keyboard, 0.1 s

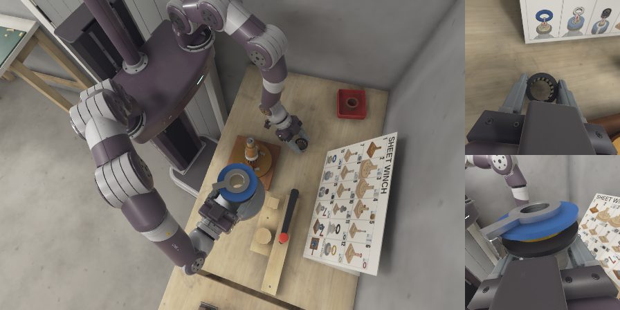R -59 714 192, 56 7 83, 83 -1 -56, 74. L 171 995 432, 56 71 -42, -61 1 -79, 51. Base. Camera 1033, -10 92 37, 99 11 0

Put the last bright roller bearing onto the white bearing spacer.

R> x9 L> a5 r20 s1 e1 x10
